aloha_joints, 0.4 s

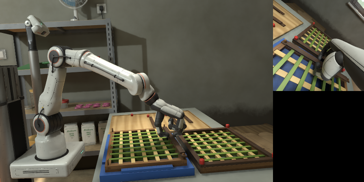R joints 20 15 99 20 40 -58, 685 -140 819, 2 1 -100, 99 12 2, 4, tips 25 48 154, 25 83 157, 9 64 89, -14 61 79, -31 59 72. Torso joints 291. Base. Camera 593 -1077 1171, -6 99 -14, 100 5 -6
[0.352, 0.267, 1.731, 0.350, 0.695, -1.004, 0.03, 0.025, 0.048, 0.154, 0.025, 0.083, 0.157, 0.009, 0.064, 0.089, -0.014, 0.061, 0.079, -0.031, 0.059, 0.072, 0.291, 0.000, 0.000, 0.000]

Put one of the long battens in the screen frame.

[0.351, 0.269, 1.739, 0.363, 0.682, -1.012, 0.00, 0.026, 0.055, 0.152, 0.027, 0.077, 0.154, 0.009, 0.064, 0.089, -0.014, 0.062, 0.079, -0.030, 0.059, 0.073, 0.291, 0.000, 0.000, 0.000]
